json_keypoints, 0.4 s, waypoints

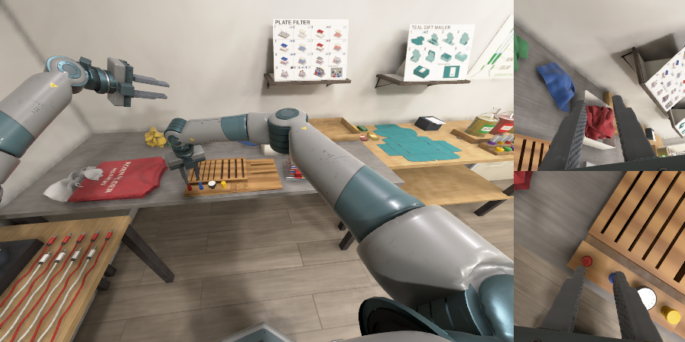R 738 72 98, 23 7 -97, 22 -98 -2, 37. L 906 94 416, 57 -74 -35, -3 -45 89, 34. Base. Head -18 41. Camera 138 -25 613, 72 -24 -66, -31 -95 0
{"right": {"points": [709.9, 64.1, 213.9, 731.9, 100.1, 98.1, 744.2, 44.7, 97.1]}, "left": {"points": [837.6, 182.7, 457.7, 905.6, 81.8, 439.8, 907.3, 106.1, 391.3]}, "base": [0.0, 0.0, 0.000], "head": [-0.319, 0.712]}

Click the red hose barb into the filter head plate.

{"right": {"points": [709.8, 86.7, 211.7, 730.8, 123.3, 95.8, 748.4, 69.3, 95.9]}, "left": {"points": [837.5, 182.1, 458.2, 905.5, 81.2, 440.1, 907.2, 105.6, 391.6]}, "base": [-0.1, 0.0, 0.000]}
